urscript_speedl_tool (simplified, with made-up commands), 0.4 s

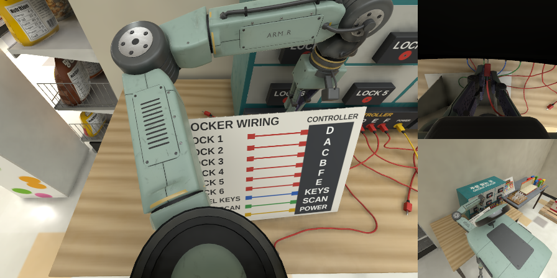R 234 370 387, -4 99 13, 100 3 5, 12. Base. Head 0 53. Camera 561, 0 80 60, 100 0 0

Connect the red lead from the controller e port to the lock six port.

speedl(in_tool([0.014, 0.001, 0.013, -0.01, 0.21, 0.00]), a=5)
rq_move(255)
set_base([0.000, 0.000, 0.000])
set_head([0.00, 0.00])
